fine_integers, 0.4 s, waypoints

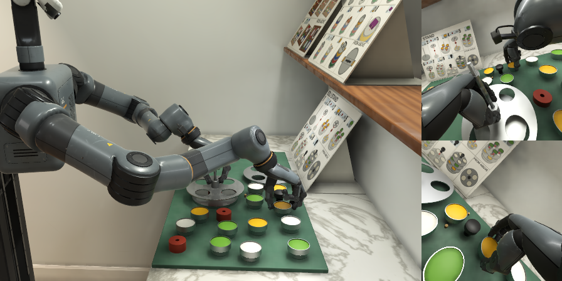R 708 -162 46, 0 0 -100, 100 -1 0, 47, tips 17 14 124, 26 78 125, 6 78 125, -13 40 67. L 539 -30 78, 3 -33 -94, -100 -8 0, 20, tips 17 -27 124, 25 -63 124, 6 -64 125, -14 -43 56. Base. Camera 344 -1139 561, 15 94 -31, 99 -16 0
70752,-16203,4632,-22246,-22131,12,4668,1665,1449,12357,2634,7769,12486,560,7765,12462,-1312,4038,6664,53902,-2969,7754,21278,-19630,3641,1969,1658,-2733,12377,2499,-6323,12428,560,-6382,12462,-1359,-4315,5606,0,0,0

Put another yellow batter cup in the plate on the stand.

70741,-16192,4403,-22244,-22131,17,2923,1807,3115,12063,2574,6963,12347,560,6973,12213,-1312,4038,6364,56427,-890,10295,20005,-21330,2907,5428,1657,-923,12383,2635,-8209,12496,560,-8263,12461,-1351,-4151,6240,17,0,-2
